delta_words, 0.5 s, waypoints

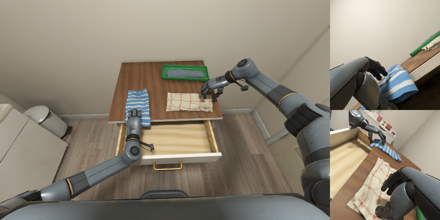R 254 568 512, -4 100 2, -99 -5 11, 36, tips 17 20 123, 26 73 124, 6 73 124, -15 73 121. L -150 640 403, -7 68 73, 6 74 -67, 69, tips 16 -4 124, 27 -90 125, 6 -90 125, -16 -90 121. Base. Head -2 54. Camera 1441, 0 81 59, 100 0 0

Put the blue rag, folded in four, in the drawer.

R left 3 down 1 away 3 tipaway 0 close 1t500500500i500501500m500500500r500499500 L left 7 up 7 away 3 tipnear 7 close 6t500498500i500503500m500502500r500501500 B500500502 E499500
